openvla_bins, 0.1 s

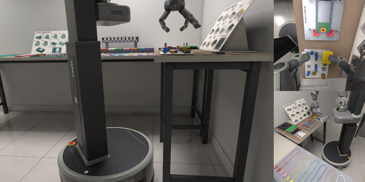R 216 -349 1040, 6 97 25, 99 -3 -13, 56, tips 0 -41 164, 30 124 157, 0 38 166, -30 124 157. Base. Camera 909, -2 -97 -26

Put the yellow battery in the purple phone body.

131 132 124 128 130 128 94 128 128 128 128 128 128 128 128 128 128 128 128 128 128 128
